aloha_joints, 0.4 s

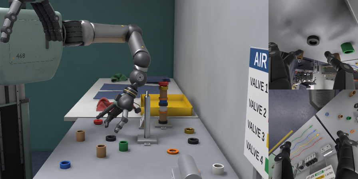R joints -21 147 52 110 -82 53 61, 434 -218 437, 0 0 -100, 0 100 0, 126, tips 0 -75 145, 23 74 147, 0 74 147, -23 74 147. L joints 97 79 -123 127 -54 17 -65, 307 242 58, -19 -53 -83, 94 -34 0, 65, tips 0 42 145, 23 -100 132, 0 -40 146, -23 -100 132. Torso joints 705. Base. Camera 1152 -733 445, -59 79 -18, 80 60 0
[1.701, 1.384, -2.154, 2.225, -0.936, 0.293, -1.132, 0.51, 0.000, 0.042, 0.145, 0.023, -0.100, 0.132, 0.000, -0.040, 0.146, -0.023, -0.100, 0.132, -0.363, 2.560, 0.911, 1.917, -1.423, 0.926, 1.063, 1.00, 0.000, -0.075, 0.145, 0.023, 0.074, 0.147, 0.000, 0.074, 0.147, -0.023, 0.074, 0.147, 0.705, 0.000, 0.000, 0.000]

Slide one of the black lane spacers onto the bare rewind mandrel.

[1.638, 1.378, -2.115, 2.211, -0.922, 0.274, -1.147, 0.52, 0.000, 0.043, 0.145, 0.023, -0.103, 0.129, 0.000, -0.041, 0.146, -0.023, -0.103, 0.129, -0.364, 2.559, 0.912, 1.918, -1.422, 0.924, 1.065, 1.00, 0.000, -0.075, 0.145, 0.023, 0.074, 0.147, 0.000, 0.074, 0.147, -0.023, 0.074, 0.147, 0.706, 0.000, 0.000, 0.000]
